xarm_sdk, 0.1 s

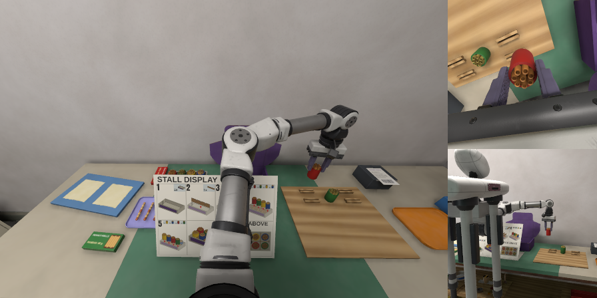R 711 -378 1059, 1 0 -100, 19 98 0, 39. Base. Camera 258 0 1481, 81 0 -58, 0 -100 0
arm.set_servo_cartesian([711.2, -378.5, 1059.3, 179.9, 0.4, 169.0])
arm.set_gripper_position(298)
base.move(0.0, 0.0, 0.0)

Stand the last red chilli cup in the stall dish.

arm.set_servo_cartesian([711.3, -320.2, 1060.2, 179.6, -0.2, 153.2])
arm.set_gripper_position(272)
base.move(0.0, -0.1, 0.0)
